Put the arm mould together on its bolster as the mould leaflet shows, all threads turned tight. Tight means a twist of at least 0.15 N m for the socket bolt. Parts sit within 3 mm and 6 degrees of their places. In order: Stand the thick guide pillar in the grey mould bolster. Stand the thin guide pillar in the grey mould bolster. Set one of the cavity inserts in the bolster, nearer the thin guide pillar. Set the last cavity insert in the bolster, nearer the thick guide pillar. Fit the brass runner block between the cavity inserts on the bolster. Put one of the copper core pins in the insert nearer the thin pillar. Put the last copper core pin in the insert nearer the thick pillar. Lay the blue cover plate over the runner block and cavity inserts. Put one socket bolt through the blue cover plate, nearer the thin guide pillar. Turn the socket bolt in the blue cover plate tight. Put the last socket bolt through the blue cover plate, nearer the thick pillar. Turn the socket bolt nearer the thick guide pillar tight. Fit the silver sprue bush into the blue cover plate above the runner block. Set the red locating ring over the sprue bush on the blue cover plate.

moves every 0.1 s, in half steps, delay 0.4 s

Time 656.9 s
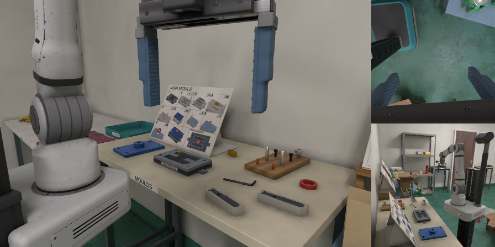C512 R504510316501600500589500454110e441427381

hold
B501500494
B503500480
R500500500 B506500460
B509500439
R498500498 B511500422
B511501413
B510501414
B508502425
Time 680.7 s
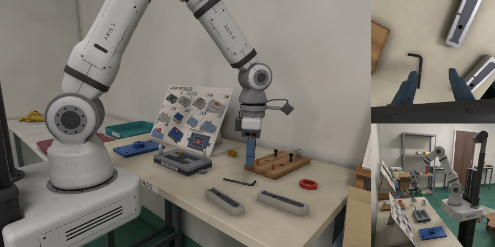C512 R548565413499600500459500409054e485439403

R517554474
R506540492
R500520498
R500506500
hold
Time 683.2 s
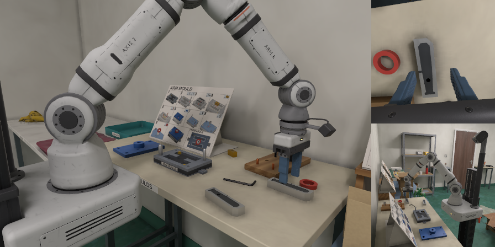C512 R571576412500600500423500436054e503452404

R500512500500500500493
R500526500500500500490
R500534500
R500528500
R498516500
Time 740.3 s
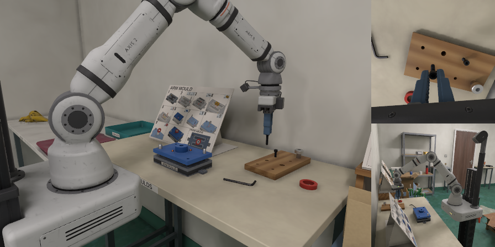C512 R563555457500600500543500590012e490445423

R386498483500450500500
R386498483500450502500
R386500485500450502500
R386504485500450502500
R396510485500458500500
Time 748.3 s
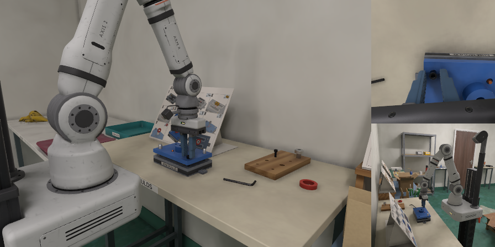C512 R501571448500600501424500565022e464432419

R500500498500374502500
R500498498500374502500
R500498500500376500500
R500500500500376500500
R500500500500376500500
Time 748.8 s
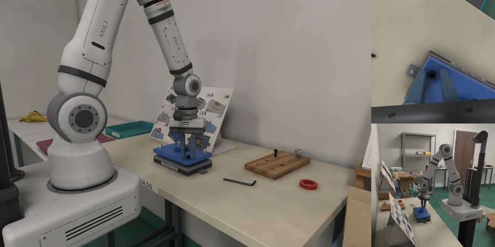C512 R501571449500600501401500513022e464432419

R500500500500376500500
R500500500500376500500
R500498500500374500500
R500500500500374500500
R500500500500376500500
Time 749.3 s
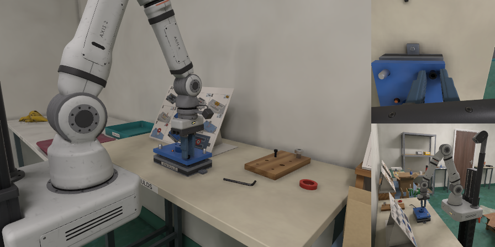C512 R501571448499600500451500413022e464432419

R500500500500376500500
R500498500500376500500
R500498500500376500500
R500500498500376500500
R500500500500374500500
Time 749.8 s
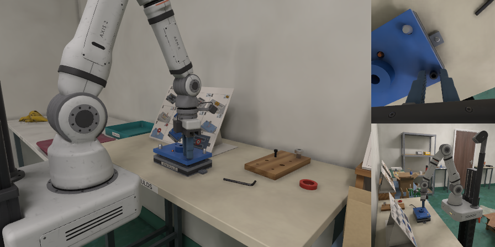C512 R501571448500600500553500415022e464432419

R500500500500374500500
R500498500500374500500
R500500500498376500500
R500500500498376500500
R500500500500376502500
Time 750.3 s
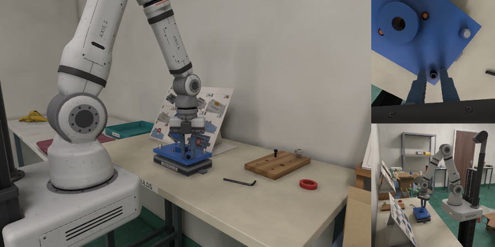C512 R501571448500600500600500507022e464432419

R500498500500390502500
R500500498500428500500
R500500500500464500486
R500500500500488500500
hold
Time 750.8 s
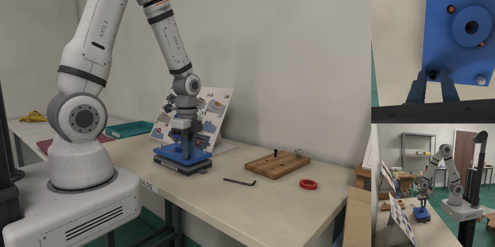C512 R501571448500600500551500586022e464432419

hold
hold
R500500500500500500495
hold
hold
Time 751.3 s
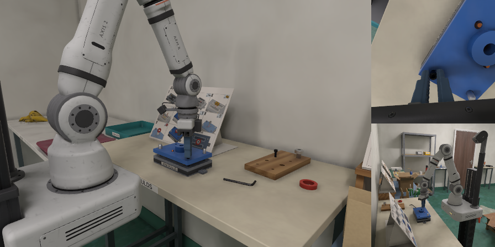C512 R501571448500600500519500598011e464432419

R500500500500544500500
R500500500500588500500
R500500500500614500500
R500500500500616498500
R500500500500616498500
R500500500500616500500
R500500500500616500500
R500500500500616500500
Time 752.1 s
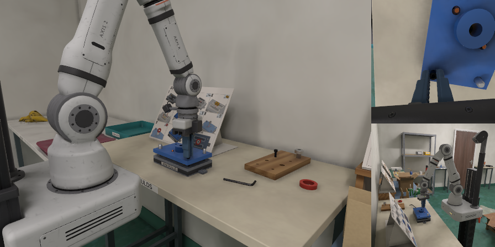C512 R501571448500600500569500572011e464432419

R500500500500616500500
R498500500500618500500
R498500500500618500500
R498500500500616500500
R498500500500616500500
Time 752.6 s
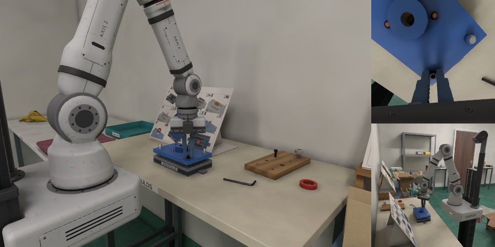C512 R501571448500600500598500480011e464432419

R498500500500616500500
R498500500500616500500
R498500500500616498500
R498500500500616498500
R498500500500616500500
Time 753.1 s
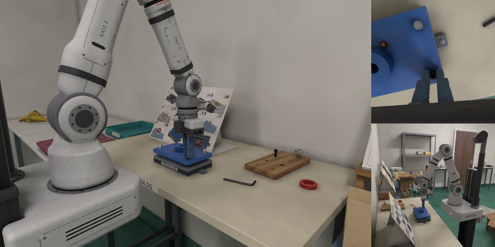C512 R501571448500600500535500407011e464432419

R498500502500616500500
R498500502500616500500
R498500502500616500500
R498500502502618500500
R498500502502618500500
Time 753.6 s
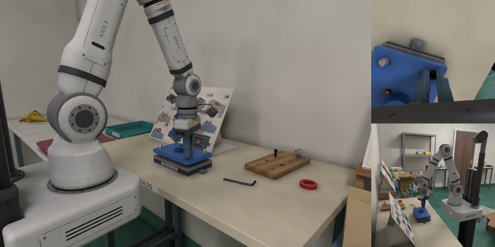C512 R501571448500600500440500420011e464432419

R498500502500616500500
R498500502500616500500
R500500502500608500500
R500500502500572500500
R500500502500530498500
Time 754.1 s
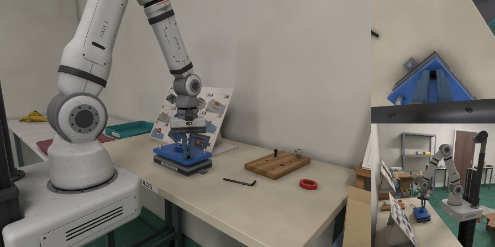C512 R501571448500600500400500508011e464432419

hold
hold
hold
R500500502502500500511
hold
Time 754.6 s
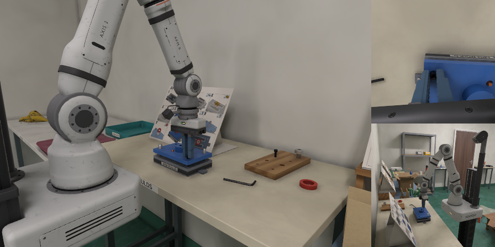C512 R501571448500600500423500564011e464432419

hold
hold
hold
hold
R500498500500474500500
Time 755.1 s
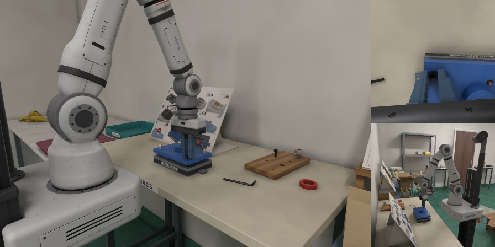C512 R501571448500600500423500564022e464432419

R500498500500428500500
R500500500500392500500
R500500500500378500500
R500500500498376500500
R500500500500374500500
R500500500500374500500
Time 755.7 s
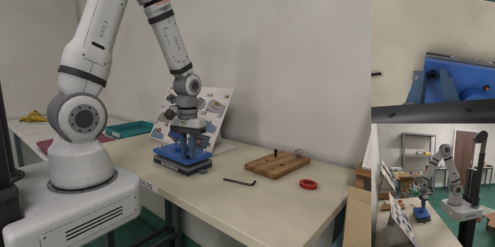C512 R501571448500600500407500538022e464432419

R500500498500376502500
R500500500500376500500
R500500500500376500500
R500500500500374500500
R500498500500376500500
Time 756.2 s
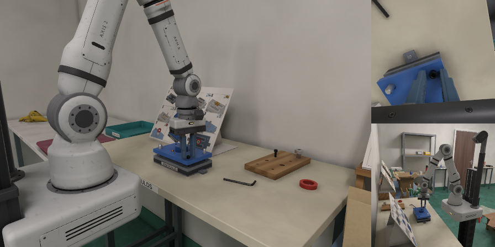C512 R501571448500600500416500445022e464432419

R500500500500376500500
R500500500498376500500
R500500500498374500500
R500498500500374500500
R500500498500376502500
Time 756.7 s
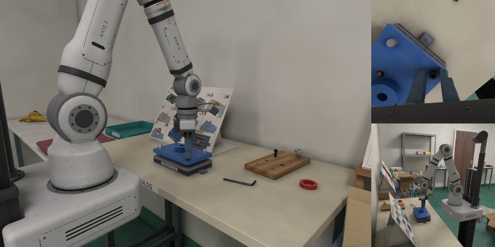C512 R501571448500600500519500402022e464432419

R500500498500376502500
R500500500500376500500
R500498500500376500500
R498500500500376500500
R500500500500374500500
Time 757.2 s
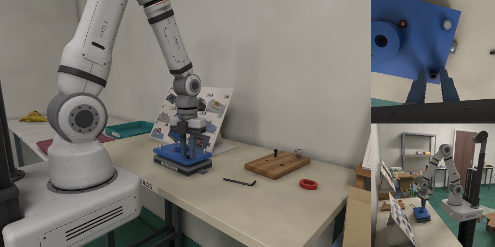C512 R501571448500600500595500470022e464432419

R500500500500374500500
R500498500500376500500
R500500500500398500500
R500500500500436500500
R500500500500470500486
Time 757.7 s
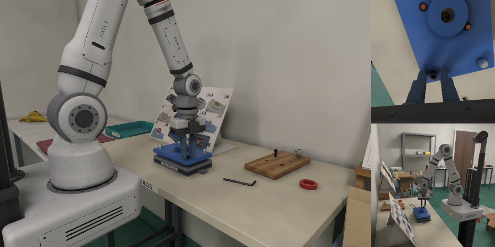C512 R501571448500600500572500570022e464432419

hold
hold
R500500500500500500500
hold
R500500500500500500495
